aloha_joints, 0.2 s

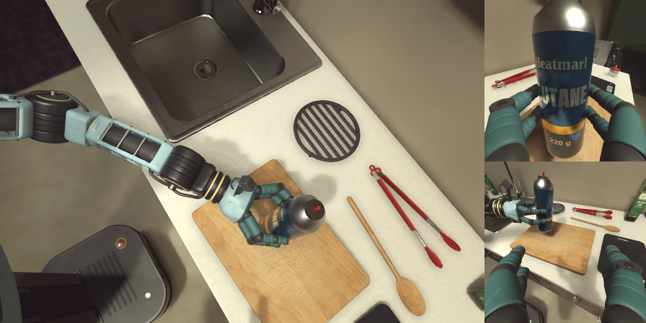R joints -33 29 63 137 -87 75 -119, 371 -387 195, 79 39 -48, 42 -90 -3, 112, tips 19 -66 131, 19 66 131, -19 66 131, -19 -66 131. L joints 46 5 -60 82 -142 23 -78, 561 -203 142, 51 -84 -20, -83 -54 13, 58, tips 19 35 130, 19 -39 131, -19 -39 131, -19 35 131. Torso joints 744. Camera 398 -214 744, 25 25 -93, 84 -54 8
[0.809, 0.086, -1.054, 1.436, -2.474, 0.409, -1.369, 0.52, 0.019, 0.035, 0.130, 0.019, -0.039, 0.131, -0.019, -0.039, 0.131, -0.019, 0.035, 0.131, -0.583, 0.514, 1.103, 2.392, -1.514, 1.317, -2.070, 1.00, 0.019, -0.066, 0.131, 0.019, 0.066, 0.131, -0.019, 0.066, 0.131, -0.019, -0.066, 0.131, 0.744]

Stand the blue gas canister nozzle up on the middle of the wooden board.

[0.876, 0.059, -1.235, 1.267, -2.378, 0.054, -1.482, 0.39, 0.019, 0.000, 0.118, 0.019, 0.015, 0.106, -0.019, 0.015, 0.106, -0.019, -0.016, 0.105, -0.584, 0.513, 1.103, 2.393, -1.514, 1.317, -2.071, 1.00, 0.019, -0.066, 0.131, 0.019, 0.066, 0.131, -0.019, 0.066, 0.131, -0.019, -0.066, 0.131, 0.744]
